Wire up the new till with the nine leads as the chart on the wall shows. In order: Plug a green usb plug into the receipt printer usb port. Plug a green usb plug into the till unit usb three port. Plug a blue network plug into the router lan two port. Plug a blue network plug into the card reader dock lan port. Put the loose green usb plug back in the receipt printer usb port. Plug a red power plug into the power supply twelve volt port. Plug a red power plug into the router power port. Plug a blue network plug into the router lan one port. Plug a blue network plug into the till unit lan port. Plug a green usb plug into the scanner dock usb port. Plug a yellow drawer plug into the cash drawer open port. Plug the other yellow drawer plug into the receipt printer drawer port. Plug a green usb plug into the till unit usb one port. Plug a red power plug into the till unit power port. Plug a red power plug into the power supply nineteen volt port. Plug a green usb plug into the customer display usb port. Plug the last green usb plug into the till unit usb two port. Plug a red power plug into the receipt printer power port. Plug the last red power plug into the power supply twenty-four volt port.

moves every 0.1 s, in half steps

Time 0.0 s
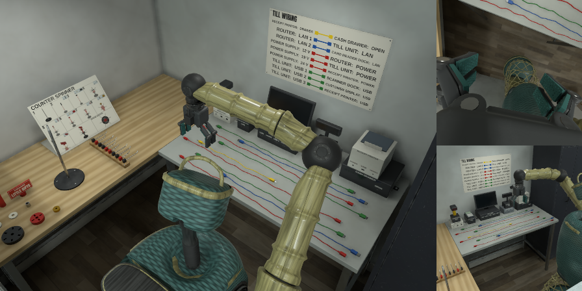C541 R472720519499600500578500438112e570685452

hold
R500496500
R500486500e500488500
R500474500e500472500
R498462500e500462500
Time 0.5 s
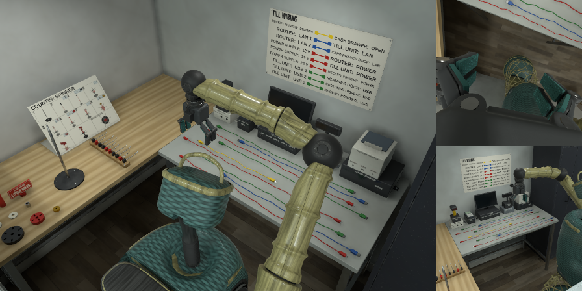C541 R472716519499600500578500438112e570682452

R498454500e498458500
R500448500e498456498
R500452500e500456498
R500458498e500458500
R500460500e500460500
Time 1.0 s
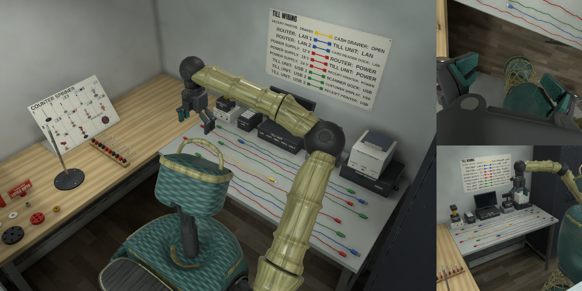C541 R472704519499600500578500438112e569670451

R500462500e500462500
R500460500e500460500
R500460500e500460500
R500460500e500460500
R500462500e500460500
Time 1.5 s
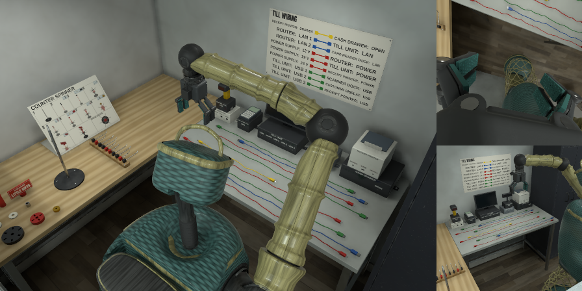C541 R472692519499600500578500438112e569659451

R500460500e500460500
R500460500e500460500
R498462500e500460500
R498462500e502460500
R500468500e504462502
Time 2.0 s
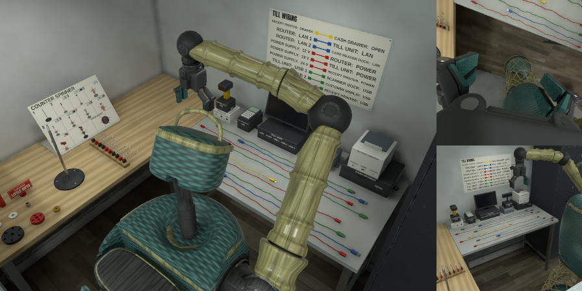C541 R472682520499600500578500438112e569648452

R500480500e504472502
R500492500
hold
hold
hold
hold
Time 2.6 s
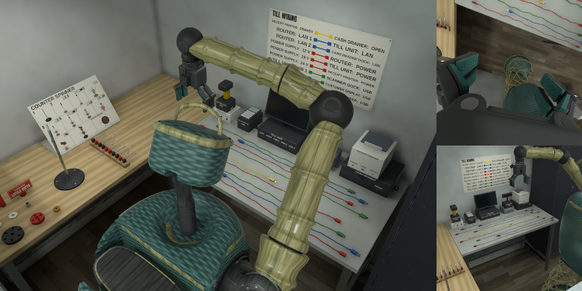C541 R472680519499600500578500438112e570645452

B500500501
B500500505
B500500514
B500500524
R496500500 B500500533
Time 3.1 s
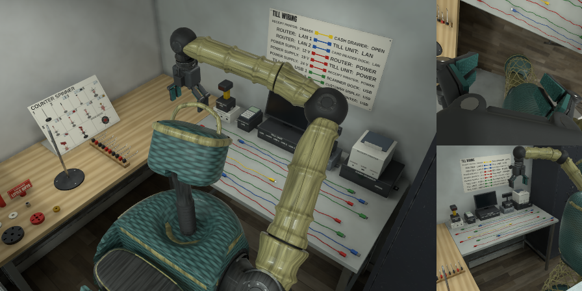C541 R465680520499600500581501442112e567645456

B500500541
R498500500 B500500549
B500500557
B500500563
R496500500 B500500569
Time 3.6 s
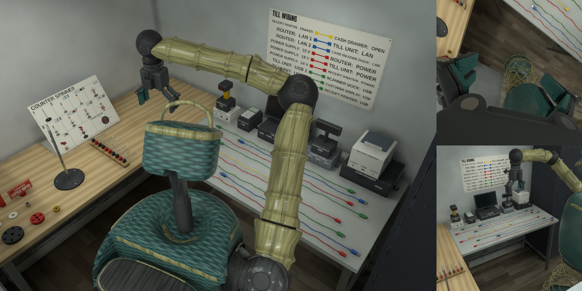C541 R437680517499600499592500460112e551645474

B500500573
B500500577
B500500580
B500500581
B500500581
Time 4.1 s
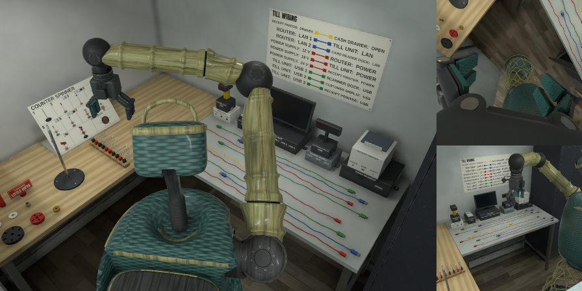C541 R399680502500600499599500488112e521645495

B500500580
B500500578
B500500575
B500500571
B500500566
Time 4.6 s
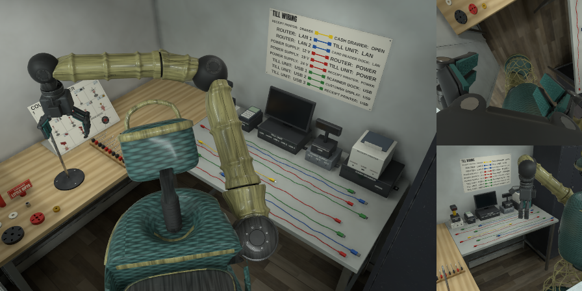C541 R370680481500600499599500514112e487644507

B500500559
B500500553
B500500545
R502500502 B500500536
B500500527
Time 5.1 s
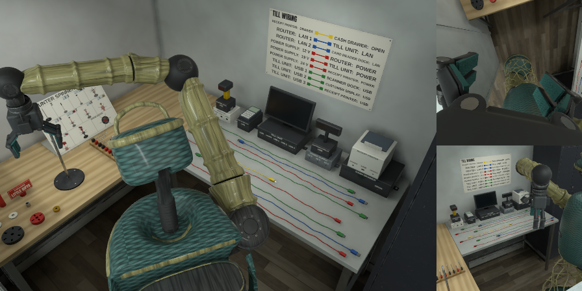C541 R353680461500600499594500534112e463644509

B500500519
B500500509
R502498500 B503500502
B511500500
B520500499
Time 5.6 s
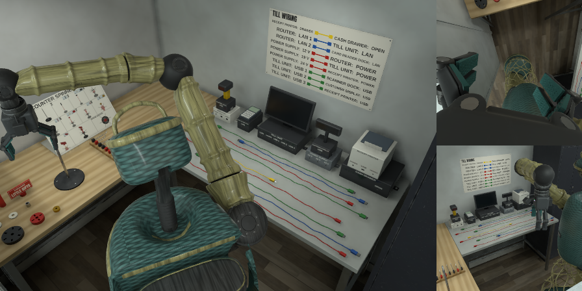C541 R351680460500600499593500536112e458644511

B530500499
B539500500
B546500500
B553500500
B558500501
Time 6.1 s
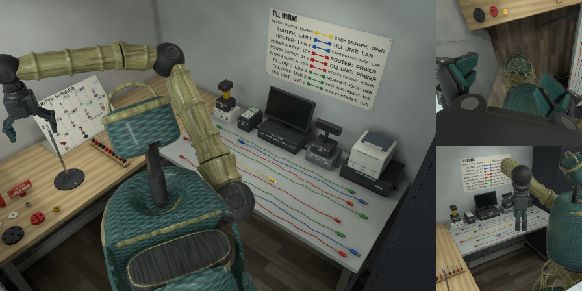C541 R342680483500600499593500536112e451644531

R498502504 B563500501
B565500500
B566500500
B565500501
B563500501
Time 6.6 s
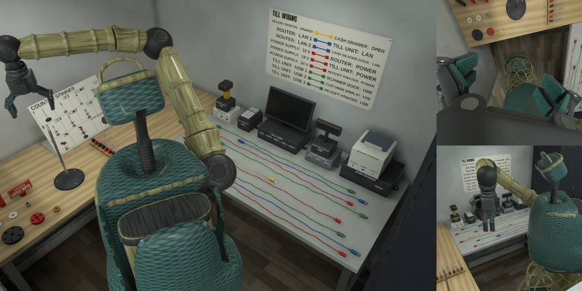C541 R329680516500600499593500536112e438645564

B559500501
B554500500
B547500500
B540500500
B531500500
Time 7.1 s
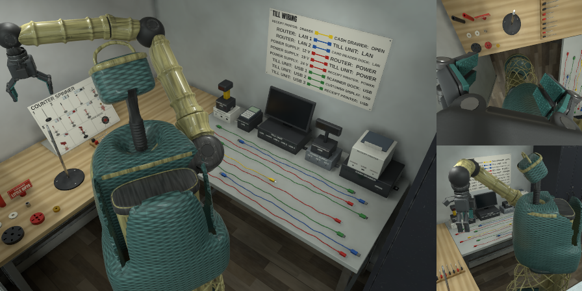C541 R319680541500600499593500536112e427645589

B522500500
B512500501
B503500498
B500500491
B499500481
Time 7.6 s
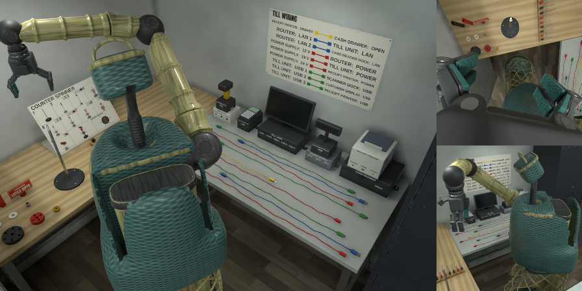C541 R319680546500600499594500535112e426645595

B499500471
R502500504 B499500462
B500500453
B500500445
R502500502 B500500438
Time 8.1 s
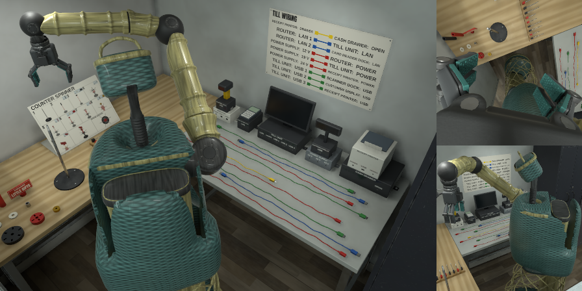C541 R333680564500600499598500518112e446645594

B500500433
B500500428
R502498498 B500500423
B500500420
B500500419
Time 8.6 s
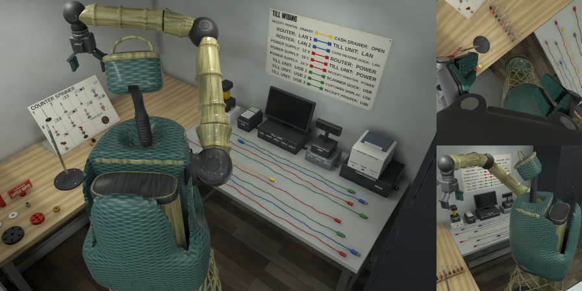C541 R361680586500600499600500493112e480645586

B500500420
B500500421
B500500423
B500500427
B500500432
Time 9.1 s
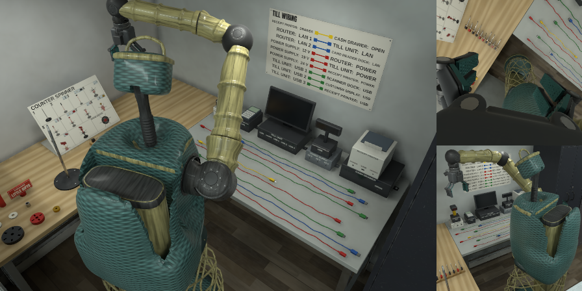C541 R401680603499600499592501462112e511645567

B500500438
B500500445
B500500453
R496500500 B500500462
B500500471
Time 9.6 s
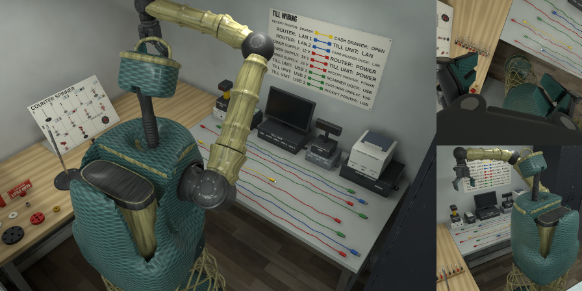C541 R425680606499600499584501446112e528645549

B500500481
B500500491
R498500500
hold
R498500500
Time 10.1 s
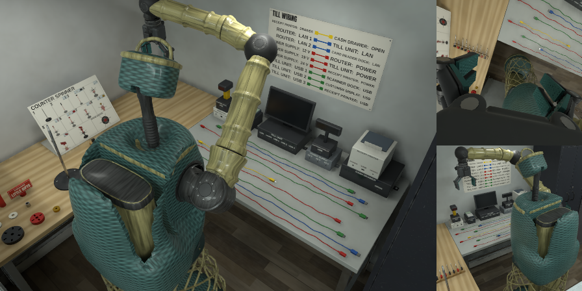C541 R428680606499600500583500444112e531645546

hold
hold
hold
R498500502
R498502504502500500500
R498504508506500500500
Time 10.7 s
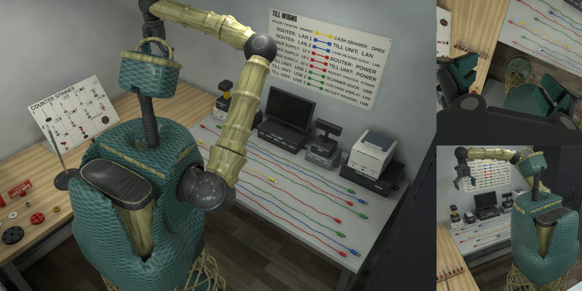C541 R428680607499600501583501444112e530645546

R497504514508502500500
R497506518510502501500
R497508522512502501500e498490492
R496508526514502501500e497486490
R496506532518500501500e497488490
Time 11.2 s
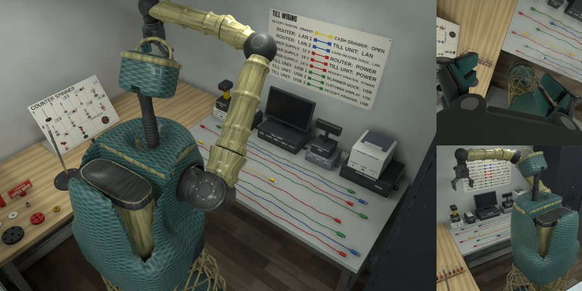C541 R427682612499599510582507443112e530643545

R494508536520500501500e499488490
R496508540524500499500e499488490
R495504544526500500500e497486488
R495504546528498502500e497486486
R495502550530496500500e497484486
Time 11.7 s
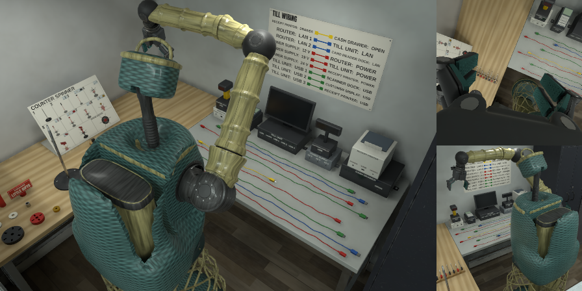C541 R426684625499594534582520447112e529640542

R497498552532494500500e497482486
R495496554532492500500e497480484
R495492554534490498500e495480482
R493488554536488498500e495480480
R491484552538486498500e495480478
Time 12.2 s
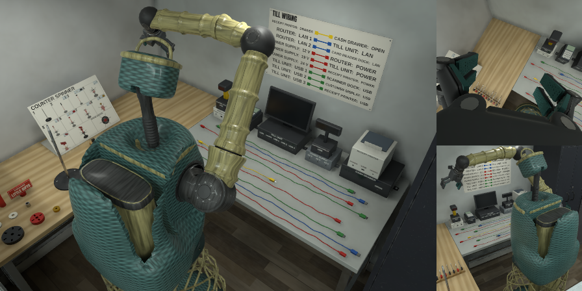C541 R425682640497579561587532462112e527635538

R489480549538482496500e495478478
R487480545536478494500e493478478
R486478539537476492500e493476476
R482478533539474492500e494476474
R478478525537470490500e494476474
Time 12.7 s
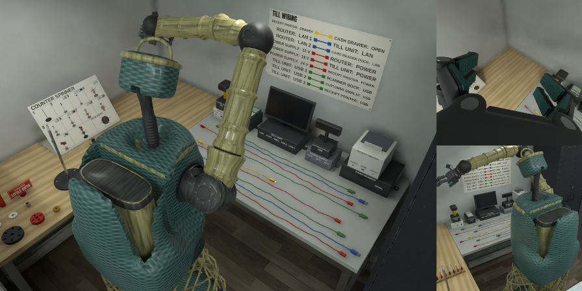C541 R422677650488558581593534490112e525629532

R479486517533466488500e494478474
R479500511527464488500e494478474
R486518505519466489500e493482478
R494538500509466490500e495484482
R504560496500468492500e497488486
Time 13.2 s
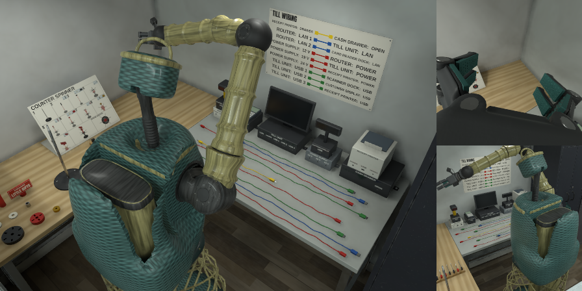C541 R417681653465543583593521529112e522623526

R514572493496470496500e499490488
R523578489492472500500e499492490
R531576486488474501500
R537574480488476503500
R539566476490476505500
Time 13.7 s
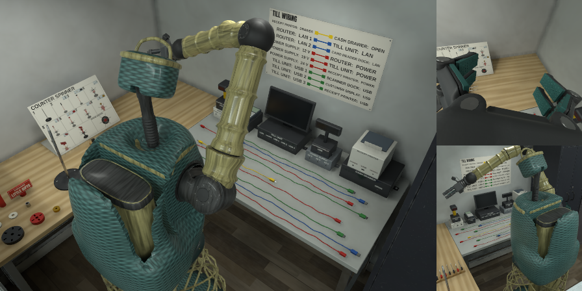C541 R425701649445548568583525549112e524623524

R546564473490476505500e479482481
R550556469490476507500e467474476
R548546463489478509500e475478480
R554540461491480511500e485484485
R561532460493480514500e487488485
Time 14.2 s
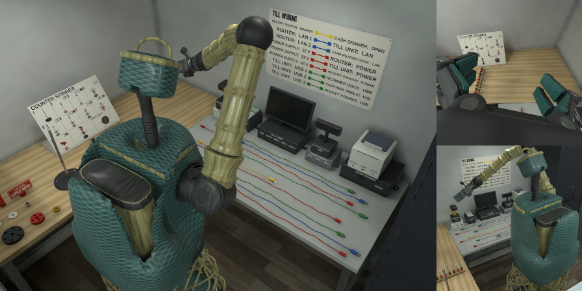C541 R437714641430548553570535562112e522619520

R563524458493480516500e489490485
R565516456493484518500e491490487
R573512456491488519500e491488487
R587510459483494523500e490490491
R604514462466504526500e488492493
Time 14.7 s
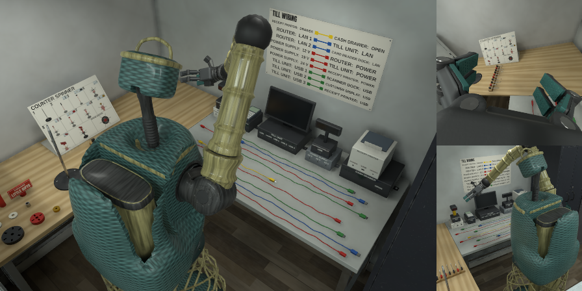C541 R460719627415536539553555564112e521617516

R616512465454512527500e484494495
R618508465448516527500e484494497
R616504463446518527500e484494499
R617500459446518525500e484494497
R623500455451520519500e484494493
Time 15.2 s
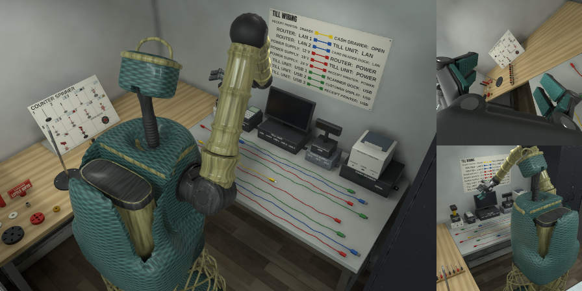C541 R493720616413531537541588522112e517615515

R633506452457524509500e489492489
R641514448466526498500e493490486
R645518447473526488500e493488482
R644518441477528485500e493488480
R638516434477528485500e493488480
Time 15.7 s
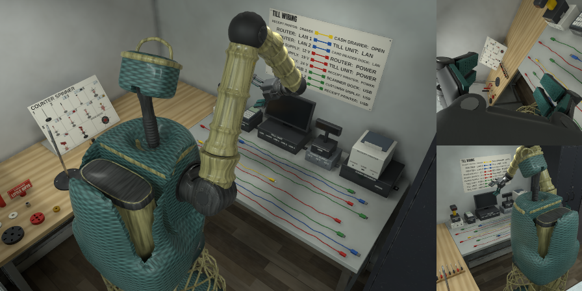C541 R532723600425546548545588486112e516612510

R631510428477528487500e493488480
R623504423479530487500e491488479
R615502419481530489500e489488479
R607498416481528489500e491490481
R599496416481528491500e491490481
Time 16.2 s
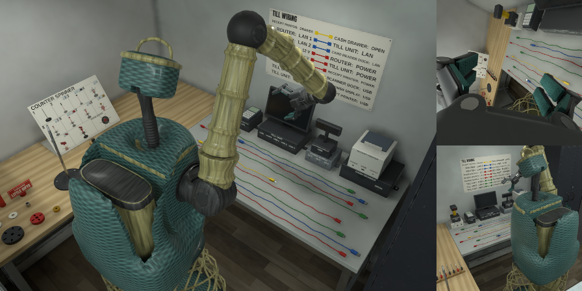C541 R563723577444561556545579459112e515609504

R591494415483526491500e491490481
R585496413483526491500e491492483
R581498413485524489500e493494488
R577502414485522487500e495494490
R577508416485520483500e496496492
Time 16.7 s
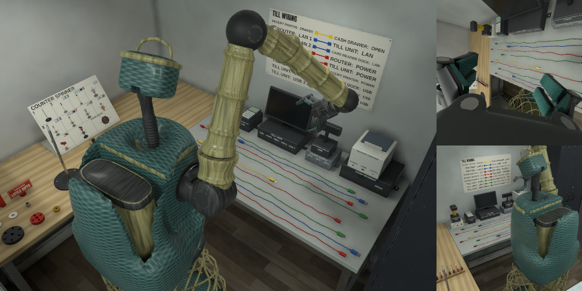C541 R583722555461571558540570441112e514607499

R577514416483518479500e496498496
R573516416483516477500e496498500
R567516418483514477500e498500502
R563514422483512477500e498500502
R556510427483510477500e498500504
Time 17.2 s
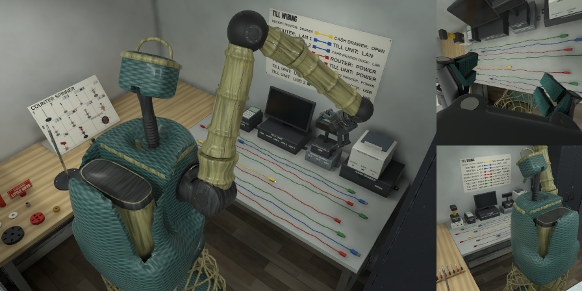C541 R604726530485585551542552426112e515607497

R550508433485508481500e498500504
R542506438487506483500e498502504
R537504444487506485500
R531502454489506487500
R522500461491504489500
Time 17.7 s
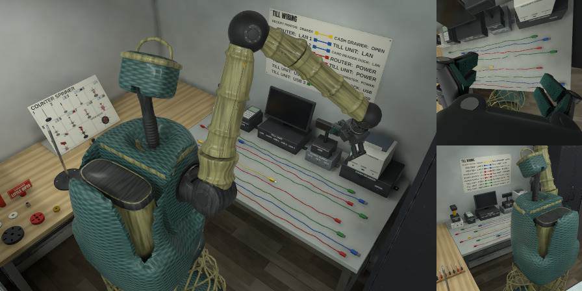C541 R613728515498590543544539419112e515607497

R518500469492504492500
R513500479494504494500
R509500487496502496500
hold
hold
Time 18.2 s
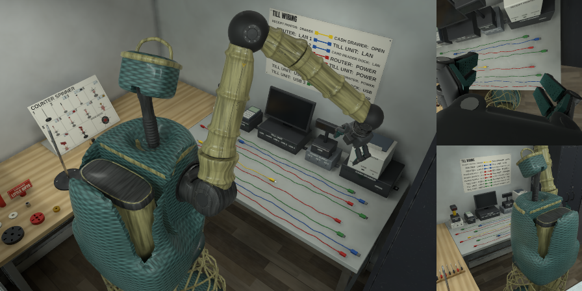C541 R616727510502592540544535417112e515607497

R504518508496506500496
R509538519494514502487
R518560529492524504500e522532565
R524576535490530503492e527544582
R524586539490534503500e531552586
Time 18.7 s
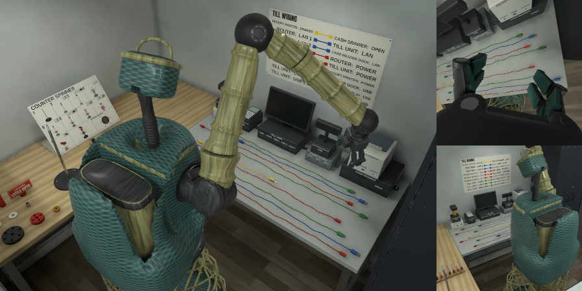C541 R620742517507594532526530408090e521613510

R524588539490536503491e533558588
R526590540488536503500e531566590
R528590542488536503491e527574590
R525592544488536503500e525580588
R526590542488536503491e523584586
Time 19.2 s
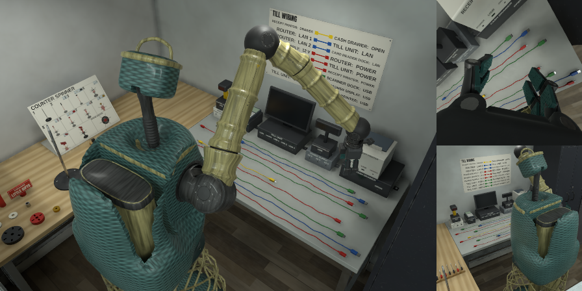C541 R627767528511598519492520402069e529632533

R526590542488536503500e519590583
R526590542490536503491e517594579
R528590542490536503500e516598575
R528590542488536503491e514602569
R526588542488536503500e512606563
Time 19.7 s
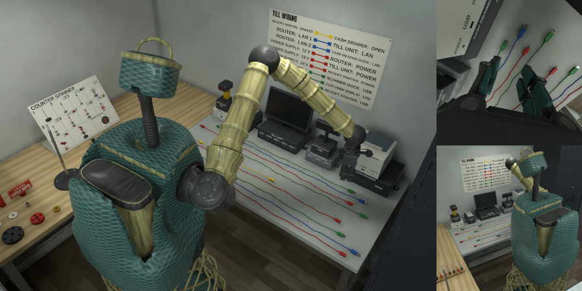C541 R634790538510599506462509408044e535659554

R524584537490536503494e511604557
R520576531490532501500
R517568525492528502500
R511556519494522502500
R507544510496514500500
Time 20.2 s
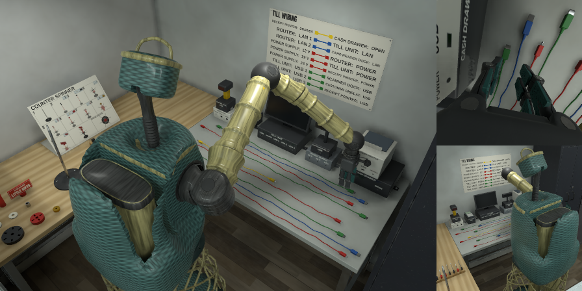C541 R639811546506600494437500422038e539682565

R502524504
R500506500500502500500
hold
hold
hold
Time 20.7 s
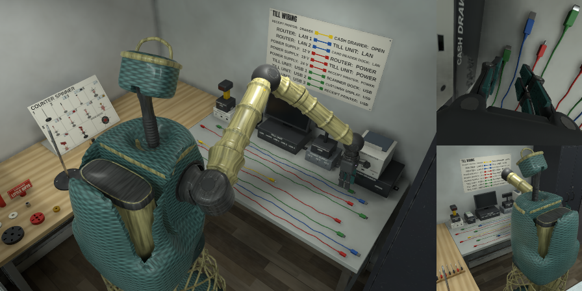C541 R640813547506600494435499424038e539685566

hold
hold
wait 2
R502510506500498500494e500512504
R505522512500498500489e506522504
R507532514e512526503
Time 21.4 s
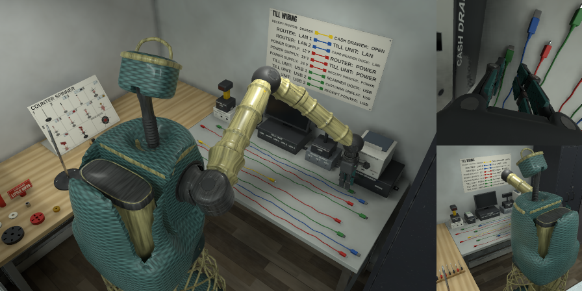C541 R640816548506600494436499423027e540688567

R507534510502498500500e512524503
R504532504e512518501
R502524500
R500514500
hold
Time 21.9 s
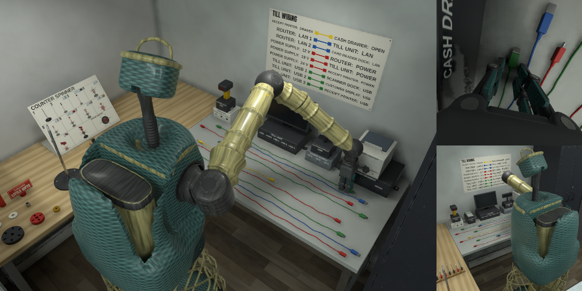C541 R641823549506600495437500423027e543692567

hold
R500500500500500500480
hold
hold
hold
hold
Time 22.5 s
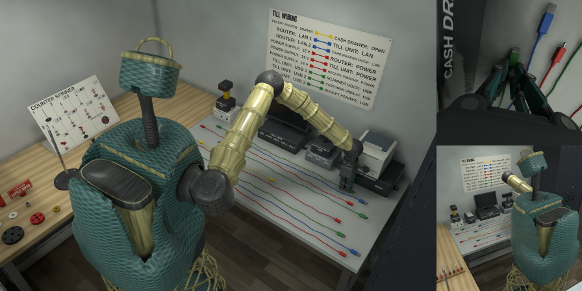C541 R641823549506600495437500423015e543692567

hold
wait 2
R498482500
R498466500500494500500
R498460498500482500500
R498462496500472500500e494468492
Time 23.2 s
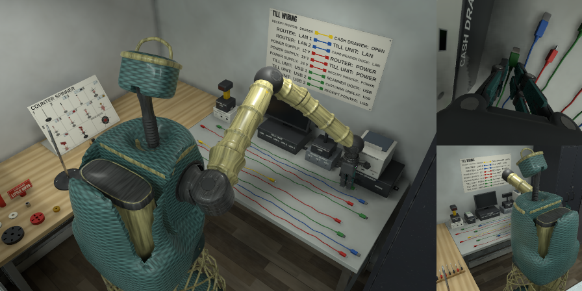C541 R641817549507600495442500419015e542688566

R500464492500466500500e497466490
R499466488500462500500
R497468484500462500500
R497470482500462500500
R497474482500462502500
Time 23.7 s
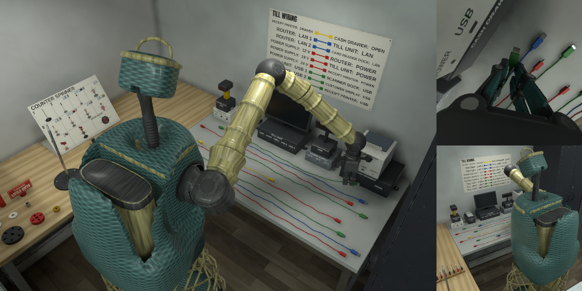C541 R641808545509600498477500403015e543676561

R497476480500462502500e509464477
R497478476500462500500
R498478474500462500500
R498476472500462500500
R498478472500462500500
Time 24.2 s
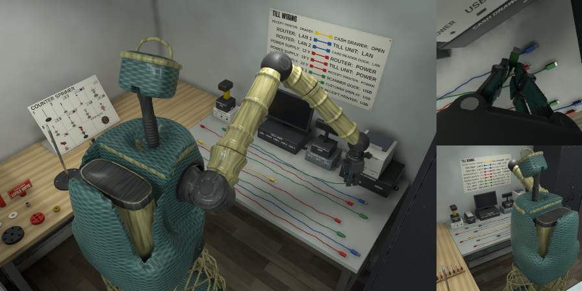C541 R641802538509600501513500401015e547665552

R499482476500462500500e518466467
R501484480500462502500e518472469
R503486486500462500500e518474469
R505488490500462500500
R506492494500464500500
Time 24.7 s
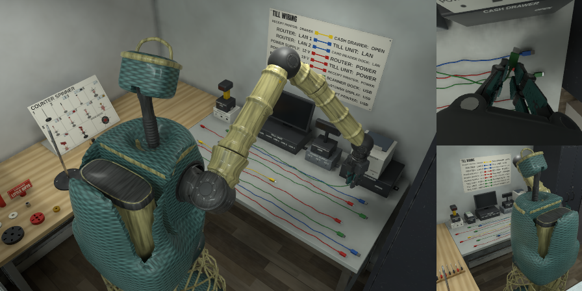C541 R641798534507600504547500412015e551656543

R510494499500464500500
R514496505500462500500
R515498511500462500500e521496479
R515502515500468500500e519502487
R513502517500474500500e517502489
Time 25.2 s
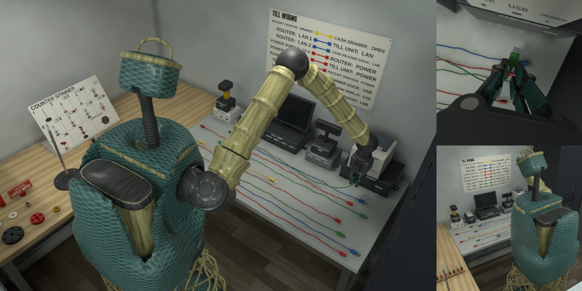C541 R645798535506600506571500430015e557654537

Re510500493
R502500502502496500500
hold
hold
R503498514498500498500
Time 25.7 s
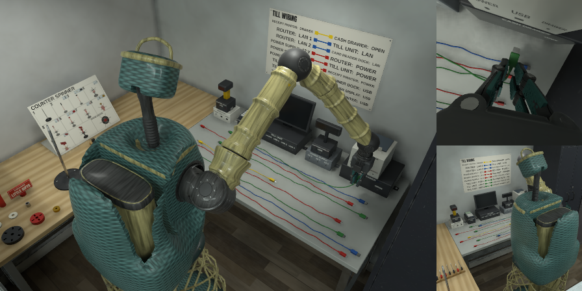C541 R646798536505600507576500435015e559654535

R508498527
R510498533498498498500
R510498531e493516520
R513498525e495516516
R513500521500500498500e499512510
